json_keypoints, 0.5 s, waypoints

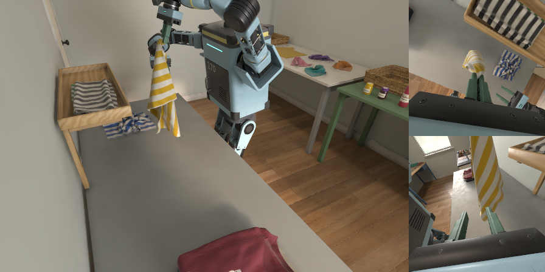R 351 -93 1156, 10 90 -42, 99 -11 0, 40. L 396 109 1375, 31 1 -95, 24 -97 7, 2. Base. Camera 715 1145 1611, -36 -75 -56, -90 44 0
{"right": {"points": [339.0, -200.7, 1206.6, 321.3, -89.2, 1156.1, 380.6, -95.9, 1155.9]}, "left": {"points": [359.3, 108.3, 1489.1, 398.9, 98.5, 1375.7, 393.6, 120.2, 1374.2]}, "base": [0.0, 0.0, 0.000]}

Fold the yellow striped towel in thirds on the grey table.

{"right": {"points": [336.7, -184.5, 1200.7, 321.7, -70.9, 1154.4, 380.8, -78.8, 1154.2]}, "left": {"points": [371.5, 105.3, 1482.3, 412.0, 97.7, 1369.2, 402.3, 115.0, 1366.3]}, "base": [0.1, 0.0, 0.000]}
